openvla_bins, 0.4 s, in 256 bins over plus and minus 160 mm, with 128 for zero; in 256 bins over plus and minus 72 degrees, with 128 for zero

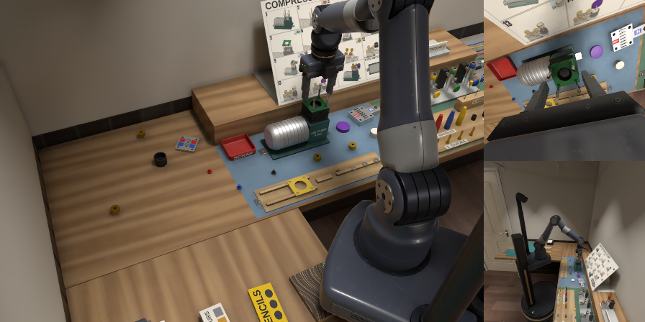R 210 -190 1319, -1 70 71, 92 -28 29, 67. Base. Camera 964, 1 -71 -71

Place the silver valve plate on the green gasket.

101 103 99 127 133 132 167 128 128 128
